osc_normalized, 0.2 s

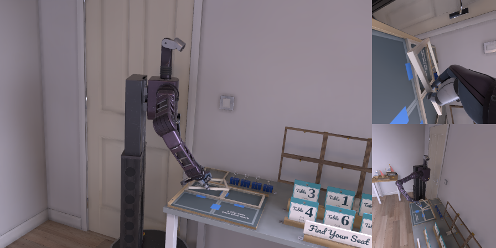R 306 -295 90, 56 11 -82, 0 99 14, 0, tips 12 30 105, 14 48 106, 6 37 53, -9 36 47, -18 35 43. Base. Camera 170 -1879 838, 0 97 -26, 100 1 6

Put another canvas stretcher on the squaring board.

[-0.149, -0.175, -0.042, 0.002, 0.003, -0.195, 1.00, 0.000, 0.000, 0.000, 0.000, 0.000, 0.000, 0.000, 0.000, 0.000, 0.000, 0.000, 0.000, 0.000, 0.000, 0.000, 0.000, 0.000, 0.000]
